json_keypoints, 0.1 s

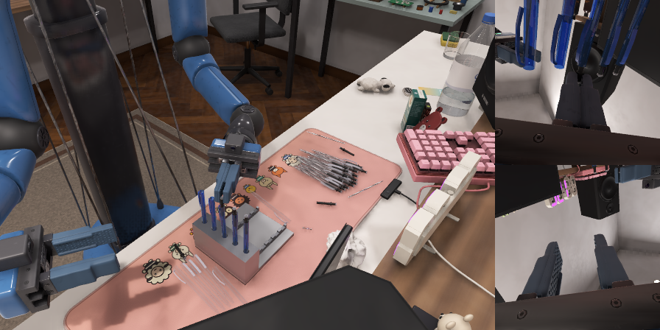R 465 -297 986, 50 87 0, -87 50 0, 40. L 467 -85 932, 50 -87 0, 87 50 -3, 4. Base. Camera 792 -404 1375, -50 58 -64, 76 65 1
{"right": {"points": [404.7, -401.0, 985.8, 490.9, -312.2, 985.6, 438.9, -282.1, 985.9]}, "left": {"points": [407.4, 19.1, 931.8, 477.8, -78.9, 932.0, 457.0, -90.8, 932.7]}, "base": [0.0, 0.0, 0.000]}

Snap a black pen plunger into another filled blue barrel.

{"left": {"points": [407.5, 19.1, 921.8, 476.1, -79.9, 920.7, 458.8, -89.9, 920.7]}, "base": [0.1, 0.0, 0.000]}
